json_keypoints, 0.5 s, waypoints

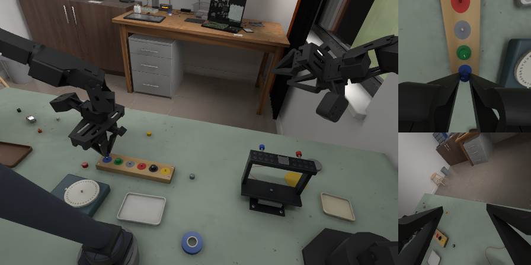R 386 -284 252, 53 65 -55, 41 -76 -50, 66. L 228 126 48, 1 8 -100, -99 12 0, 13. Camera -152 -152 467, 78 8 -62, 17 -98 9
{"right": {"points": [322.9, -361.8, 318.4, 368.2, -251.4, 273.7, 403.9, -316.8, 230.8]}, "left": {"points": [226.0, 116.0, 167.9, 211.2, 128.1, 48.3, 244.0, 124.1, 48.4]}}

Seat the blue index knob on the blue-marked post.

{"right": {"points": [323.1, -361.8, 318.6, 368.3, -251.4, 273.8, 403.9, -316.8, 230.9]}, "left": {"points": [225.8, 116.7, 157.0, 213.2, 128.7, 37.5, 241.5, 125.3, 37.5]}}
